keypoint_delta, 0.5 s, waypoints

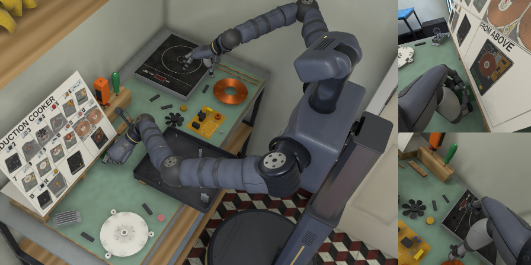R 101 1230 1267, 0 100 0, -94 0 35, 96, tips 15 -12 123, 21 106 124, 4 106 125, -13 107 122, -28 104 102. L -235 1416 958, -41 88 22, 47 0 88, 3, tips 19 -33 106, 18 -58 108, 6 -45 63, -10 -43 56, -22 -42 50. Base. Camera 2253, 7 79 61, 100 -8 0

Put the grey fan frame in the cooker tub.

R499500500500500500500501500t500500500 L500503499504501509495501492t499507501i499493500m500502506r500503503l500501503 B500500500
